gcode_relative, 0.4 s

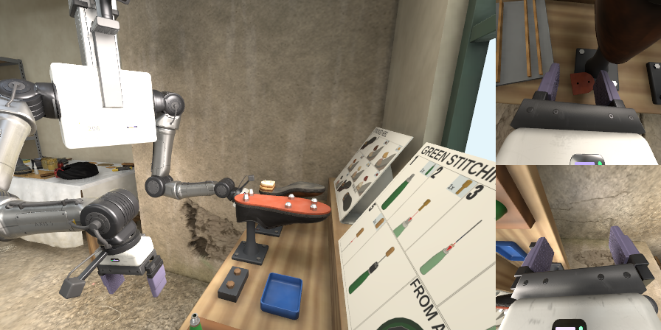R 576 -95 101, 2 14 -99, -79 -61 -10, 94. L 418 425 63, 74 48 -47, 49 -87 -12, 58. Base. Camera 1036 -186 456, -73 64 -23, 66 75 0

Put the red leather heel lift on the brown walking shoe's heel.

T2 G91 G1 X7.6 Y0.1 Z-4.3 A0.5 B1.6 C-8.8 S63.1
